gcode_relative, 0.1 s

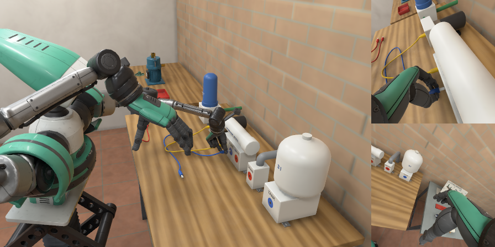R 386 -244 436, 0 0 -100, 100 0 0, 96, tips 15 -12 123, 21 106 124, 4 106 125, -13 107 122, -28 104 102. L 620 335 59, 35 -16 -92, 34 -90 28, 9, tips 14 -33 124, 23 -56 126, 6 -59 125, -10 -43 56, -22 -41 51. Base. Camera 438 -841 793, 1 89 -45, 100 -1 -1

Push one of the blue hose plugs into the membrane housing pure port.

T2 G91 G1 X2.0 Y0.9 Z-0.2 A0.0 B0.0 C0.0 S0.0
